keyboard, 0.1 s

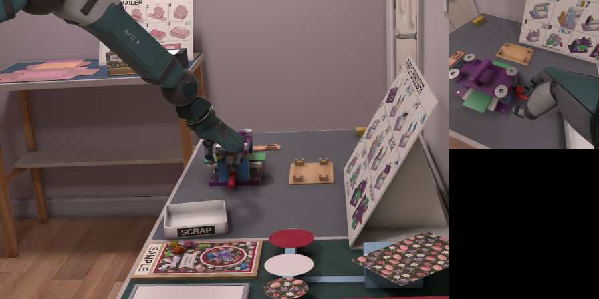R -46 525 1580, -20 83 53, 93 33 -17, 19, tips 15 24 124, 15 71 126, 6 44 74. Base. Camera 591, -2 30 95, 100 8 0

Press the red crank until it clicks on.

> w2 x1 index 0 -1 1
